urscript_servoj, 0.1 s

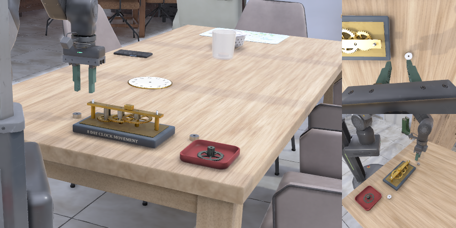R joints 27 44 87 0 49 9, 476 -281 858, 0 0 -100, 59 81 0, 34. Torso joints 426. Base. Camera -1093 -39 1301, 90 -29 -31, -29 -95 4
servoj([0.4643, 0.7597, 1.5226, -0.0047, 0.8636, 0.1650])
rq_move(175)
set_torso([0.426])
set_base([0.000, 0.000, 0.0000])

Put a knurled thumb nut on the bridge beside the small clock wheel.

servoj([0.4197, 0.8419, 1.5044, 0.0006, 0.7952, -0.2345])
